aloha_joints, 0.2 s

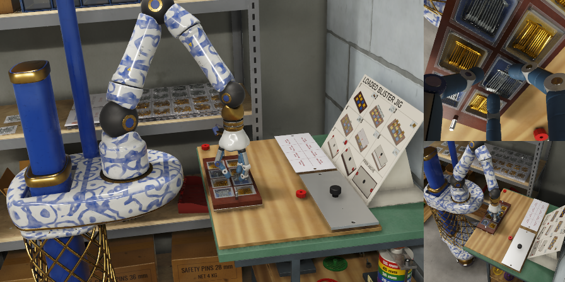R joints -37 25 -49 132 32 36 -36, 388 -38 64, -1 0 -100, 100 -1 -1, 37, tips 0 -23 146, 25 13 147, -25 13 147. Torso joints 543. Base. Camera 195 -1430 766, 8 92 -39, 99 -12 -6
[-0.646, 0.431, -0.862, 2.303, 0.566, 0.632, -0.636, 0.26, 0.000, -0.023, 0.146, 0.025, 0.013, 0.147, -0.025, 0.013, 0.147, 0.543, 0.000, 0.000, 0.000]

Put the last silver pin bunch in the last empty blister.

[-0.637, 0.436, -0.854, 2.303, 0.571, 0.628, -0.649, 0.15, 0.000, -0.022, 0.146, 0.021, 0.013, 0.146, -0.022, 0.012, 0.147, 0.543, 0.000, 0.000, 0.000]
